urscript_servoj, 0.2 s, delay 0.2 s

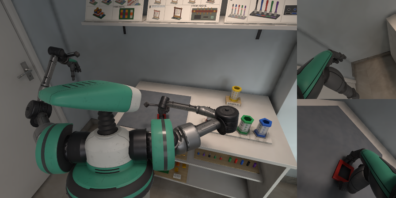R joints 119 73 -109 131 51 -66 72, 513 -228 20, 0 0 -100, 100 -8 0, 55, tips 15 14 124, 24 83 125, 6 84 125, -10 40 63, -21 39 57. L joints 105 43 -42 73 58 -98 16, 669 328 286, 0 0 -100, -100 0 0, 96, tips 15 12 123, 21 -106 124, 4 -106 125, -13 -107 122, -28 -104 102. Torso joints 116. Base. Camera -325 -173 784, 81 2 -59, -1 -100 -5
servoj([2.0710, 1.2766, -1.9055, 2.2811, 0.8977, -1.1553, 1.2568]) # right
rq_move(110) # right
set_thumb([0.015, 0.014, 0.124]) # right
set_index([0.024, 0.083, 0.125]) # right
set_middle([0.006, 0.084, 0.125]) # right
set_ring([-0.010, 0.040, 0.063]) # right
set_little([-0.021, 0.039, 0.057]) # right
servoj([1.8324, 0.7540, -0.7334, 1.2737, 1.0122, -1.7018, 0.2706]) # left
rq_move(0) # left
set_thumb([0.015, 0.012, 0.123]) # left
set_index([0.021, -0.106, 0.124]) # left
set_middle([0.004, -0.106, 0.125]) # left
set_ring([-0.013, -0.107, 0.122]) # left
set_little([-0.028, -0.104, 0.102]) # left
set_torso([0.116])
set_base([0.000, 0.000, 0.0000])

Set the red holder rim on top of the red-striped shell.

servoj([2.0894, 1.3101, -1.8855, 2.2929, 0.9352, -1.1748, 1.2228]) # right
rq_move(151) # right
set_thumb([0.017, 0.031, 0.122]) # right
set_index([0.023, 0.070, 0.124]) # right
set_middle([0.006, 0.076, 0.124]) # right
set_ring([-0.010, 0.040, 0.059]) # right
set_little([-0.021, 0.040, 0.053]) # right
servoj([1.8328, 0.7548, -0.7328, 1.2755, 1.0127, -1.7028, 0.2713]) # left
set_base([0.000, 0.000, -0.0001])
